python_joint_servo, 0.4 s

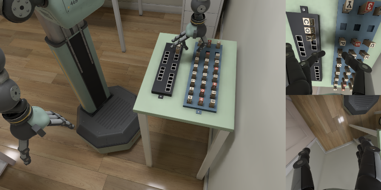R joints -7 126 -6 120 -59 23 37, 392 -467 232, 0 0 -100, 0 100 0, 126, tips 0 -75 145, 23 74 147, 0 74 147, -23 74 147. L joints 97 49 -114 107 -71 0 -13, 490 275 77, -1 -1 -100, 94 35 -1, 43, tips 0 31 145, 23 -103 129, 0 -30 146, -23 -101 131. Torso joints 762. Base. Camera 811 -484 803, -40 44 -81, 80 59 -7
right.servo_j([-0.127, 2.194, -0.100, 2.100, -1.032, 0.407, 0.652])
right.gripper.move(0.126)
right.move_thumb(0.000, -0.075, 0.145)
right.move_index(0.023, 0.074, 0.147)
right.move_middle(0.000, 0.074, 0.147)
right.move_ring(-0.023, 0.074, 0.147)
left.servo_j([1.700, 0.862, -1.994, 1.865, -1.233, -0.005, -0.228])
left.gripper.move(0.043)
left.move_thumb(0.000, 0.031, 0.145)
left.move_index(0.023, -0.103, 0.129)
left.move_middle(0.000, -0.030, 0.146)
left.move_ring(-0.023, -0.101, 0.131)
torso.move(0.762)
base.move(0.000, 0.000, 0.000)

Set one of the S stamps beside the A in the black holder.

right.servo_j([-0.121, 2.194, -0.102, 2.102, -1.033, 0.408, 0.652])
left.servo_j([1.663, 0.725, -1.982, 1.565, -1.217, 0.075, -0.372])
left.gripper.move(0.044)
left.move_thumb(0.000, 0.032, 0.145)
left.move_index(0.023, -0.102, 0.129)
left.move_ring(-0.023, -0.103, 0.128)
